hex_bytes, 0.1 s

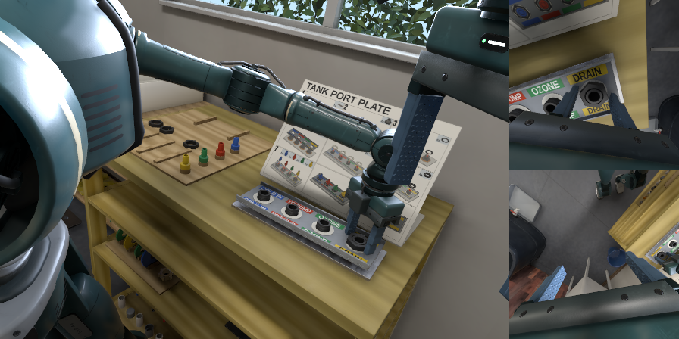R 148 116 193, 0 100 0, -21 0 98, 110. L 281 435 579, 0 100 0, 38 0 -93, 55. Base. Camera 1341, 6 46 88, 99 -13 0

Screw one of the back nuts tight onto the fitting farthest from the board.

8008008008008008000007F97F880A80080E5647F1800800800
